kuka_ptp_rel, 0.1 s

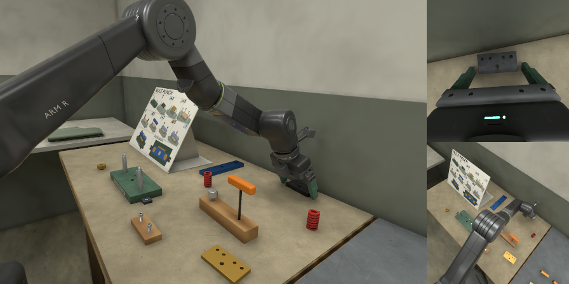R joints -20 68 48 -10 37 20, 834 183 17, 46 6 -88, 11 -99 0, 106. Torso joints 485. Base. Camera 330 -331 342, 38 88 -28, 92 -39 2

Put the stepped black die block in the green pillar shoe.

PTP_REL {A1 0.00, A2 0.11, A3 -0.21, A4 0.02, A5 0.10, A6 -0.03}
